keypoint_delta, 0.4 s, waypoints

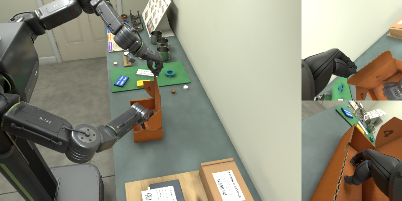R -43 874 754, 11 99 -1, 13 -1 99, 41, tips 12 16 104, 18 70 105, 4 68 105, -11 69 102, -23 71 92. L 13 599 794, 9 100 2, -99 9 -14, 0, tips 12 -36 104, 18 -43 106, 3 -41 105, -10 -42 102, -23 -44 92. Base. Camera 889, -1 69 72, 100 2 0

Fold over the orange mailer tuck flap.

R501514497498499493499500502t501495501i500498500m500500500r500500500l500500500 L499515500t500496499i500503499m501501500r500500500 B500500500
